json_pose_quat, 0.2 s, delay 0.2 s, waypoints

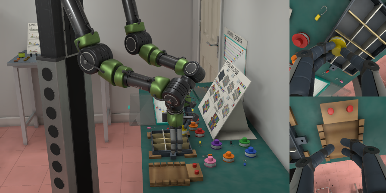R 546 -199 101, 6 -7 -100, 49 -87 9, 13, tips 0 -16 146, 12 14 147, -12 15 146. L 460 45 82, 1 1 -100, -49 -87 -1, 9, tips 0 13 145, 12 -13 147, -12 -13 147. Base. Camera 1071 -1347 721, -47 83 -32, 87 48 -3
{"right": {"position": [0.546, -0.199, 0.101], "rotation": [0.041, 0.966, 0.253, 0.019], "gripper": 0.013, "thumb": [0.000, -0.016, 0.146], "index": [0.012, 0.014, 0.147], "middle": [-0.012, 0.015, 0.146]}, "left": {"position": [0.460, 0.045, 0.082], "rotation": [0.005, -0.967, 0.254, -0.002], "gripper": 0.009, "thumb": [0.000, 0.013, 0.145], "index": [0.012, -0.013, 0.147], "middle": [-0.012, -0.013, 0.147]}, "base": [0.000, 0.000, 0.000]}

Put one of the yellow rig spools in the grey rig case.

{"right": {"position": [0.546, -0.200, 0.101], "rotation": [0.042, 0.966, 0.253, 0.019], "gripper": 0.012, "thumb": [0.000, -0.015, 0.146], "middle": [-0.012, 0.014, 0.146]}, "left": {"position": [0.459, 0.045, 0.070], "rotation": [0.002, -0.967, 0.254, 0.000], "gripper": 0.000, "thumb": [0.000, -0.001, 0.139], "index": [0.012, -0.001, 0.142], "middle": [-0.012, -0.001, 0.142]}}
